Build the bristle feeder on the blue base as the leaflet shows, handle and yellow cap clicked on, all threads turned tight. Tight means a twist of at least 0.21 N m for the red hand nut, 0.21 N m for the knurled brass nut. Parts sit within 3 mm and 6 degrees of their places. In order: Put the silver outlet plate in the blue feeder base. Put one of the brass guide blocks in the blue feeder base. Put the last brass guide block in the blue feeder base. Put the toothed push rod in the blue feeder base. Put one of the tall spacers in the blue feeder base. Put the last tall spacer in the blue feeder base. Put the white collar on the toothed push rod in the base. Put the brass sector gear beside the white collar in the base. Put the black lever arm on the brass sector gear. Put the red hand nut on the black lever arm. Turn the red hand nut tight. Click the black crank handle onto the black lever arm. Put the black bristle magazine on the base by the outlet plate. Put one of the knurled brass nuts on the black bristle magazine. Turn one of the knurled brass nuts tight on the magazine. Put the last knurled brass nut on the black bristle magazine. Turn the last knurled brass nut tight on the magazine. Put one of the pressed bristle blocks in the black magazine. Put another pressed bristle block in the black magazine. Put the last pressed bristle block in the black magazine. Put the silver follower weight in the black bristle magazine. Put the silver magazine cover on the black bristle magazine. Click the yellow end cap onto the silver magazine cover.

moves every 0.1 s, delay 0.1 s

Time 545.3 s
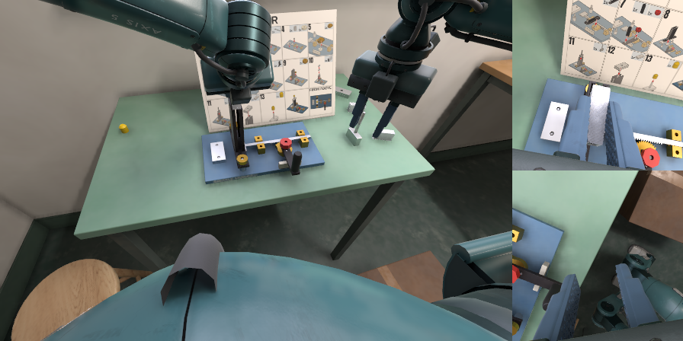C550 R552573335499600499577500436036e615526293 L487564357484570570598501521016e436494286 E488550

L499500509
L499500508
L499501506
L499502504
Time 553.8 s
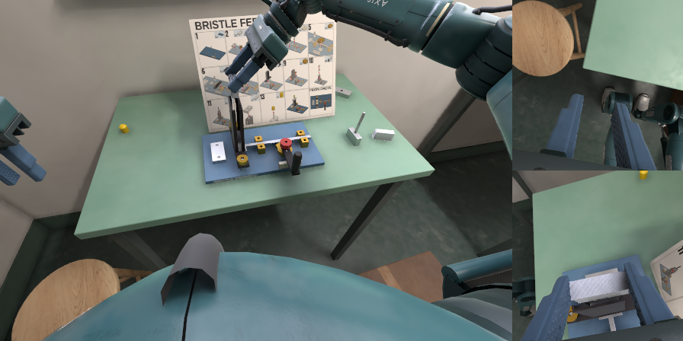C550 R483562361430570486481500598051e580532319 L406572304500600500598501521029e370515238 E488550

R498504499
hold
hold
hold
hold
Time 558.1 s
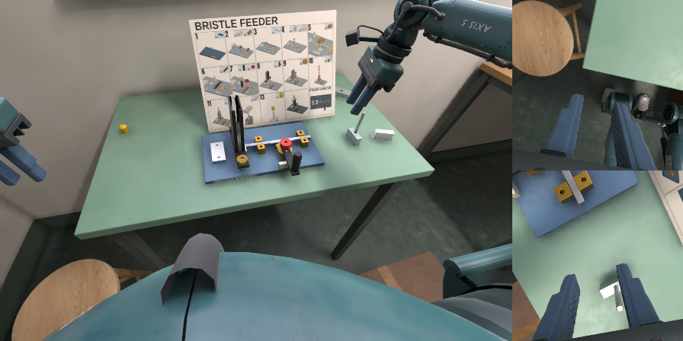C550 R565586372479598501506500600037e607532302 L406572304500600500598500521029e370515238 E488550

R552517508499505489500
R547516507499505490500
R539518505499504492500
R531522504500503493500
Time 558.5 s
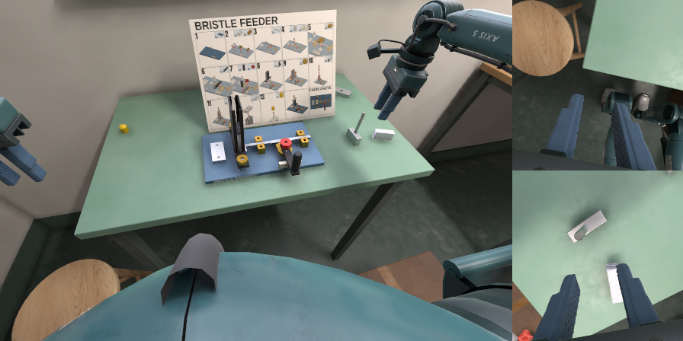C550 R584592375492600501512500599037e608533302 L406572304500600500598500521029e370515238 E488550

R521526503500502495500
R512528502
R505521501500500499500
R502510500
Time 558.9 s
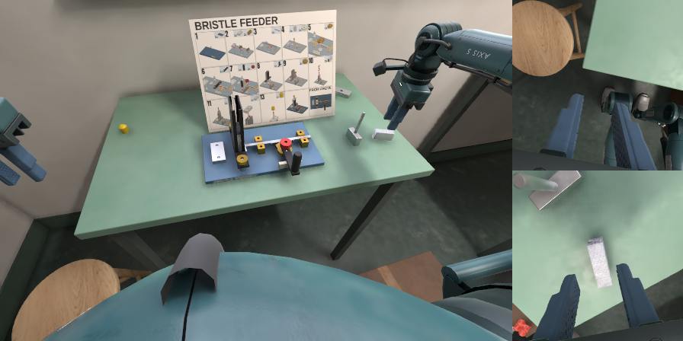C550 R593602377498600500516500599037e607536303 L406572304500600500598500521029e370515238 E488550

hold
hold
hold
R500510501
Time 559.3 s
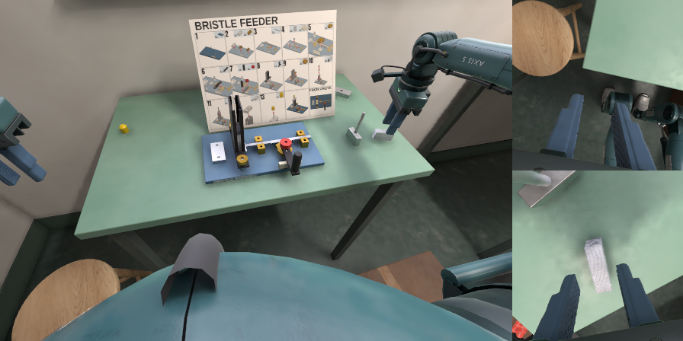C550 R594605377499600500515500599037e607537303 L406572304500600500598500521029e370515238 E488550

R499519502500501500500
R499518501
R500510501
R500504500
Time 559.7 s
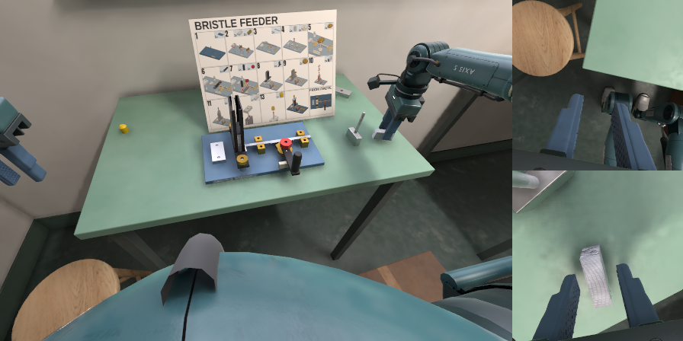C550 R594611377499600500516500599037e606540304 L406572304500600500598500521029e370515238 E488550

R500502500
hold
R500500500500500500463
hold
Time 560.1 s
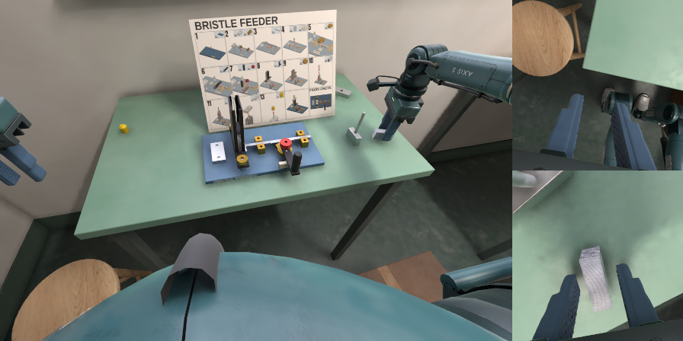C550 R594612377499600500516500599035e605540304 L406572304500600500598500521029e370515238 E488550

hold
hold
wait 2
R500498500
R500490500
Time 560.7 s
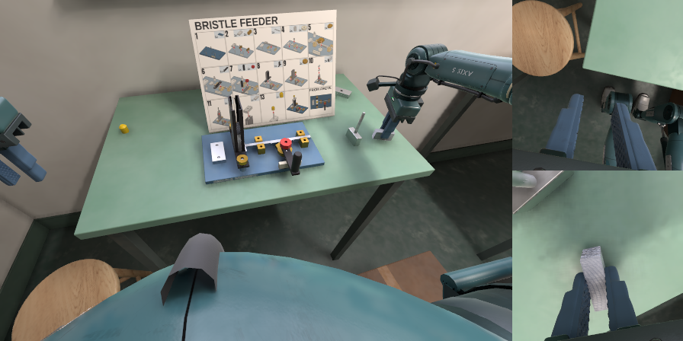C550 R594612377499600500516500599016e605540304 L406572304500600500598500521029e370515238 E488550

R500480500
R497468499500501500500
R494460499500502499500
R489457498500504499500
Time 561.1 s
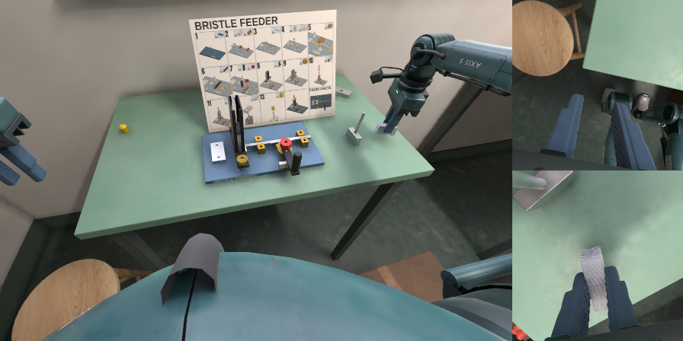C550 R593604377499600500517500599016e607537303 L406572304500600500598501521029e370515238 E488550

R484459497500505500500e500483499
R477463496500507500500e497483502
R471468496499509500500e494485503
R464474495499512500500e492489505
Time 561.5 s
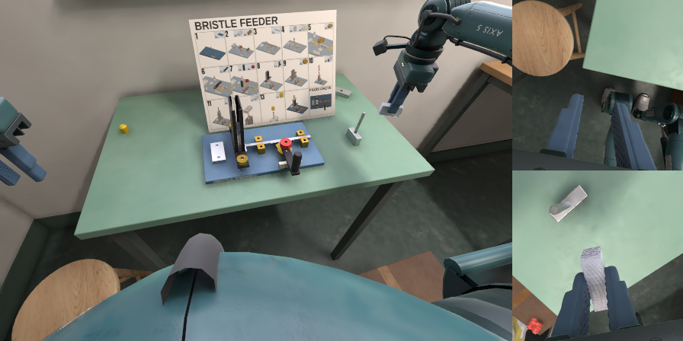C550 R587587376499600501524499597016e607530302 L406572304500600500598501521029e370515238 E488550

R458478494500513500500e491489506
R453483492500515500500
R450487492500516500500
R448490492500517500500
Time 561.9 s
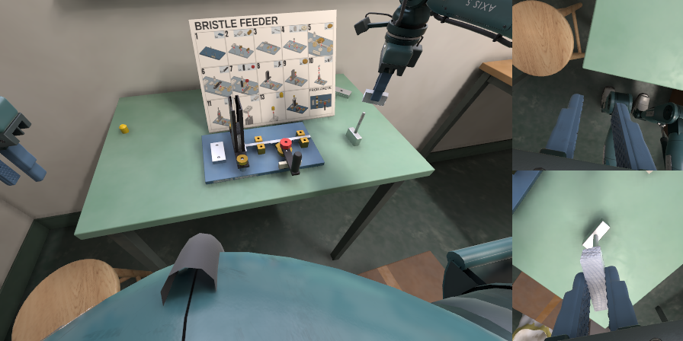C550 R570577373500600500541500591016e603526305 L406572304499600500598501521029e370515238 E488550

R447490492500517500500
R447490492500516501500
R448490492500516501500e476489512
R448490492500517500500
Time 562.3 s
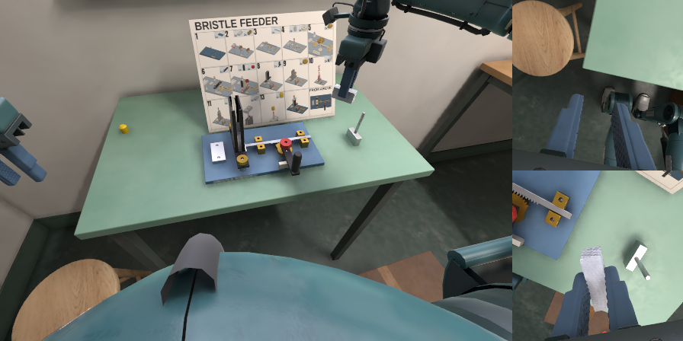C550 R548573370500600500562500579016e595523310 L406572304499600500598501521029e370515238 E488550

R448490491500517500500
R447490491500517500500
R448490492500517501500
R448490492500517501500
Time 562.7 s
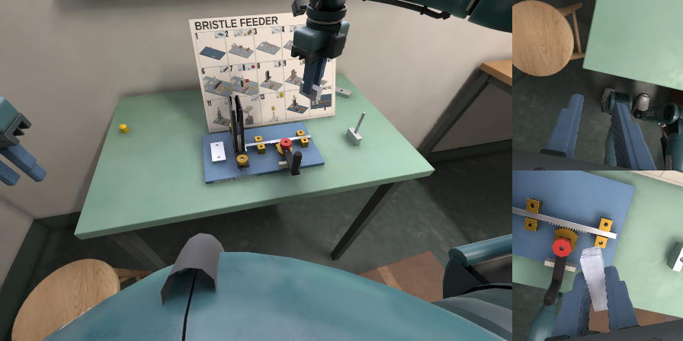C550 R527569366500600499579500562016e583518315 L406572304499600500598501521029e370515238 E488550

R448490492500517500500
R447490492500516500500
R448490492501516500500e458490503
R452492492501515500500e460491501
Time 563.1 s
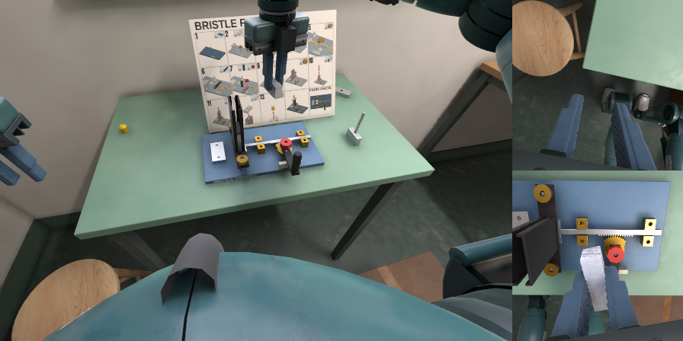C550 R505565362500600499591501541016e567515319 L406572304499600500598501521029e370515238 E488550

R458495493500514501500e464495500
R471505495500510501500
R484514498500505500500
R494512499500502500500
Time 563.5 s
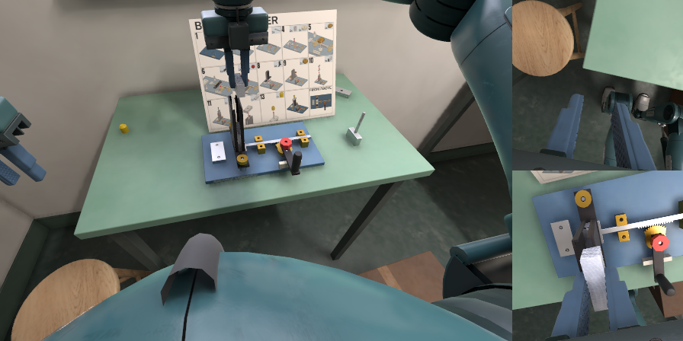C550 R488563359499600499597501523016e552513319 L406572304500600500598501521029e370515238 E488550

R498505500
hold
hold
R500501499
R500502499
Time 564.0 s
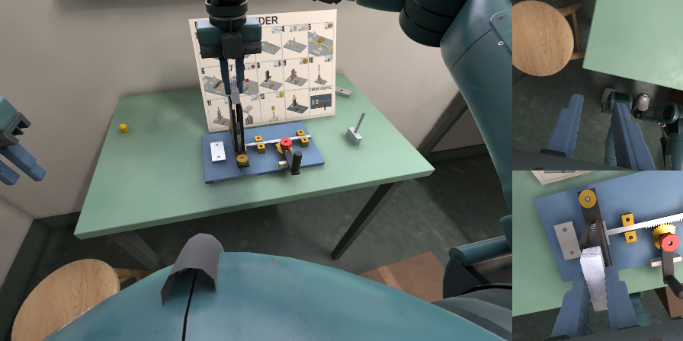C550 R486566359499600499598501521016e551514320 L406572304500600500598500521029e370515238 E488550

R500503499501500501500
R500504500
R500506500
R500507500
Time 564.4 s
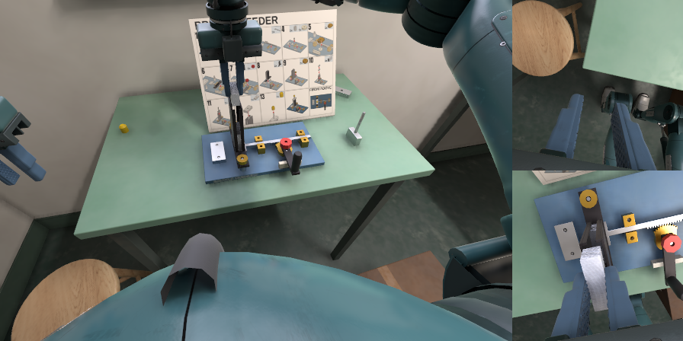C550 R486567358498600500598502521016e552515320 L406572304500600500598500521029e370515238 E488550

R500508500
R500508500
R500507500
R500505500
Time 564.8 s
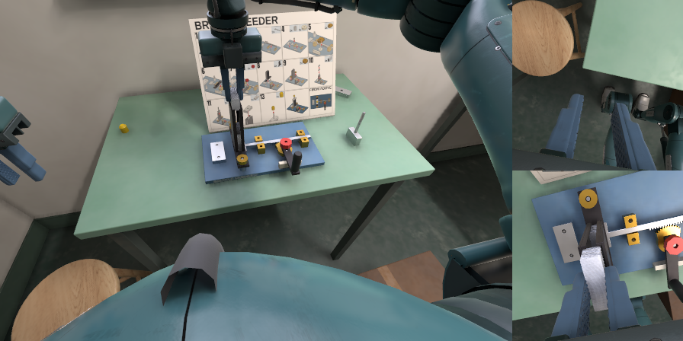C550 R486571358498600500598502521016e552516320 L406572304500600500598500521029e370515238 E488550

R500503500
hold
hold
hold
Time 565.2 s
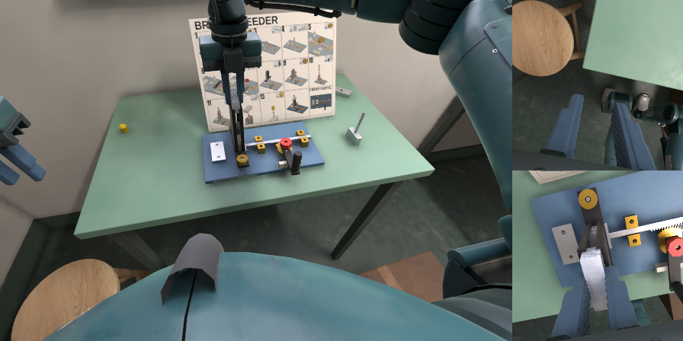C550 R486572358498600500598502521016e552517320 L406572304500600500598500521029e370515238 E488550

R500500500500500500510
R500500500500500500508
hold
hold
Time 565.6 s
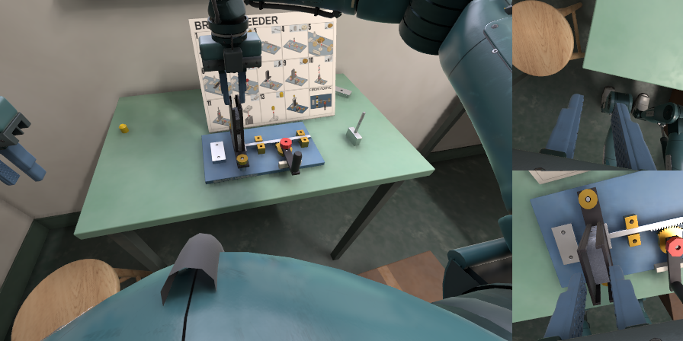C550 R486572358498600500598502521024e552517320 L406572304500600500598500521029e370515238 E488550

R500495500
R501485500
R506483501500500500504
R515490503
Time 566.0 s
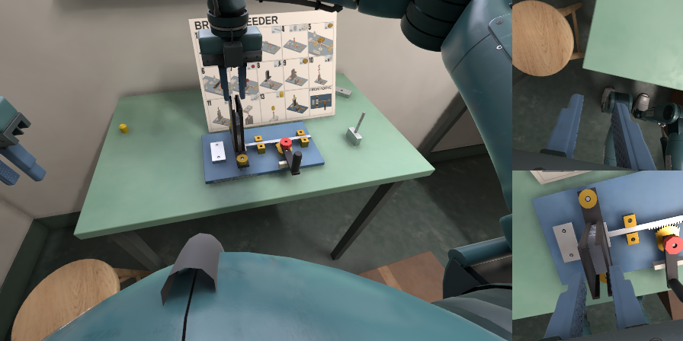C550 R486568358498600500598502521024e552516320 L406572304500600500598500521029e370515238 E488550

R528500505
R540507507
R549511509500499500500
R552512509
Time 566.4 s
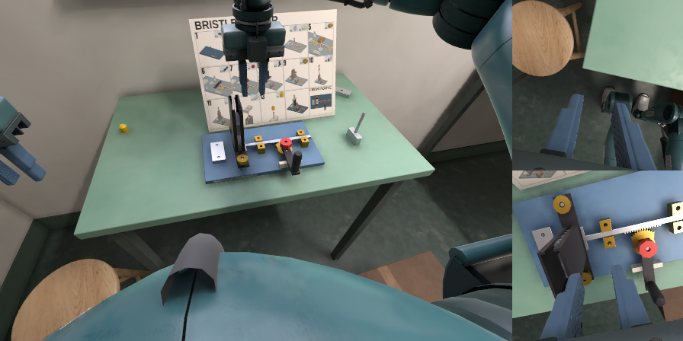C550 R499569361498600500598502521028e561515320 L406572304500600500598500521029e370515238 E488550

R552512509
R552512509
R552512509
R552512509e531506490
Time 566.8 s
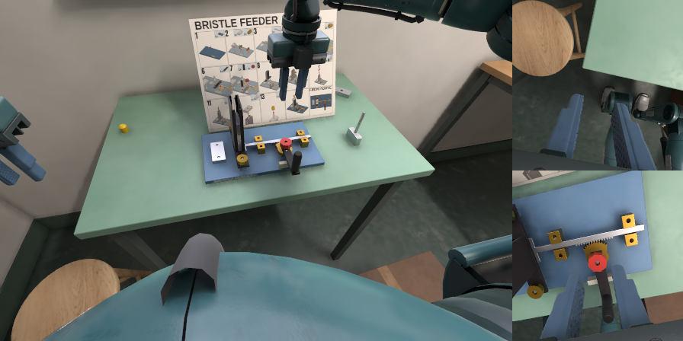C550 R521574365498600500598502522028e578518317 L406572304500600500598500521029e370515238 E488550

R552512509499500499500e529505488
R552512509
R553512509
R553512510500499500500
